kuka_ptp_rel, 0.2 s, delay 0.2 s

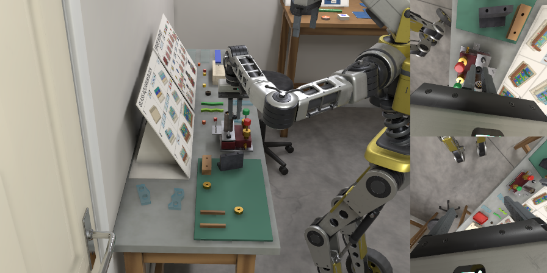R joints 132 7 -91 84 -49 98 -101, 339 36 363, 0 0 -100, 0 100 0, 110. L joints 76 73 -69 109 89 -99 -17, 398 353 138, 0 0 -100, 79 62 0, 14. Torso joints 417. Camera -366 1484 889, 53 -67 -52, -78 -62 1

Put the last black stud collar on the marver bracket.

R: PTP_REL {A1 0.03, A2 -0.07, A3 0.01, A4 -0.01, A5 0.01, A6 -0.01, A7 0.06}
L: PTP_REL {A1 -0.05, A2 -6.85, A3 -0.63, A4 -5.40, A5 -2.05, A6 0.29, A7 1.12}
L: GRIP(0.4)
